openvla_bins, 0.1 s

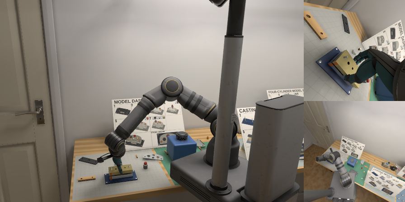R -145 307 1116, 21 92 32, -26 -27 93, 44, tips 13 11 104, 18 68 105, 4 68 105. Base. Camera 1472, 1 -96 -27

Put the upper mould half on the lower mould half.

128 129 128 128 128 128 93 128 128 128 128 128 128 128 128 128 128 128 128
